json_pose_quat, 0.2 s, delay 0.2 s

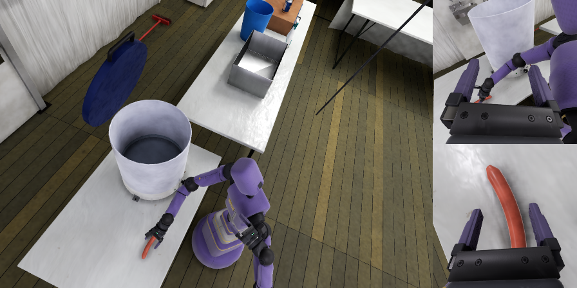R 532 -33 52, 60 33 -73, 47 -88 -1, 63. L 196 103 528, 28 -96 -7, -91 -25 -33, 68. Camera 568 276 1552, -35 -44 -82, -91 38 18
{"right": {"position": [0.532, -0.033, 0.052], "rotation": [0.096, -0.903, -0.225, -0.354], "gripper": 0.063}, "left": {"position": [0.196, 0.103, 0.528], "rotation": [0.309, 0.503, -0.531, 0.608], "gripper": 0.068}}

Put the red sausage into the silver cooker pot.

{"right": {"position": [0.535, -0.031, 0.018]}}
